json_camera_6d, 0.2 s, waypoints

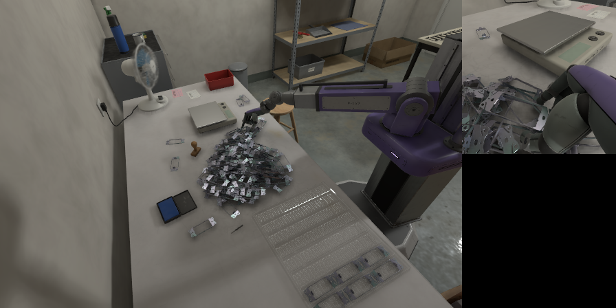R 87 -145 1308, -31 93 21, -72 -37 58, 24, tips 15 18 122, 15 78 123, 6 37 87, -9 31 79, -18 32 70. Base. Camera 819, -9 -73 -68
{"arm": {"position": [0.087, -0.145, 1.308], "rotation": [-0.618, -0.030, -0.786, -0.724, -0.369, 0.583], "gripper": 0.024, "thumb": [0.015, 0.018, 0.122], "index": [0.015, 0.078, 0.123], "middle": [0.006, 0.037, 0.087], "ring": [-0.009, 0.031, 0.079], "little": [-0.018, 0.032, 0.070]}, "base": [0.000, 0.000, 0.000]}

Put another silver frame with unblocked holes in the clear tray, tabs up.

{"arm": {"position": [0.087, -0.145, 1.308], "rotation": [-0.619, -0.029, -0.785, -0.723, -0.369, 0.584], "gripper": 0.024, "thumb": [0.015, 0.018, 0.122], "index": [0.015, 0.077, 0.123], "middle": [0.006, 0.037, 0.087], "ring": [-0.009, 0.031, 0.078], "little": [-0.018, 0.033, 0.071]}, "base": [0.000, 0.000, 0.000]}
